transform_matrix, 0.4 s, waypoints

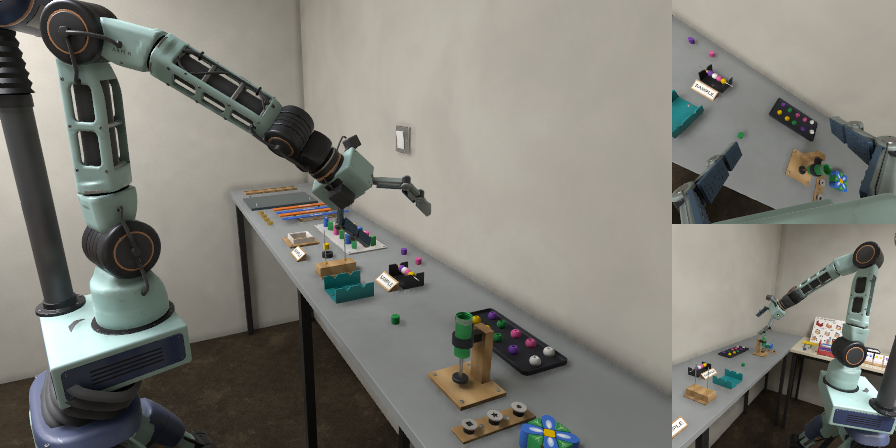R 472 -272 251, 69 -22 -69, 31 -77 55, 138. Base. Camera -106 -868 516, 56 77 -30, 80 -59 -3
matrix: 0.653 0.309 0.691 0.472 0.595 -0.774 -0.216 -0.272 0.468 0.553 -0.690 0.251; gripper: 0.138
base: 0.000 0.000 0.000

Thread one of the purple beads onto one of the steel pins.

matrix: 0.733 -0.190 0.654 0.497 0.078 -0.930 -0.358 -0.330 0.676 0.314 -0.667 0.238
